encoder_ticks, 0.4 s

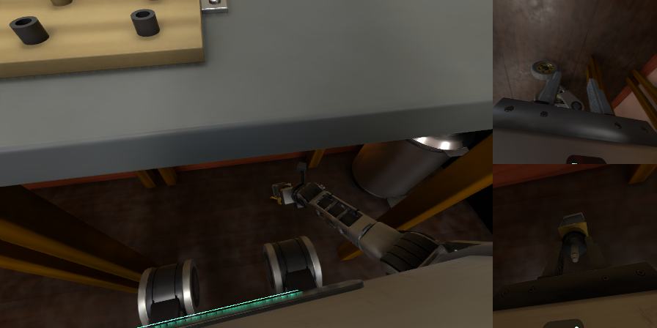R joints 10 16 -30 53 8 -26 25, 449 -241 137, 52 2 -86, 4 -100 0, 35. L joints 85 140 -82 116 105 -96 -113, 90 526 603, 0 -17 -98, 100 0 0, 45. Torso joints 19. Base. Head -11 56. Camera 110 -14 880, 55 -11 -83, -20 -98 0
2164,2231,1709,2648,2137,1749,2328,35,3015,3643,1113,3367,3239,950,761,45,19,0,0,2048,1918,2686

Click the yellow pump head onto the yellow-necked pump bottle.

2122,2268,1699,2724,2168,1714,2313,29,3015,3643,1113,3367,3239,951,761,45,19,0,0,2048,1918,2686
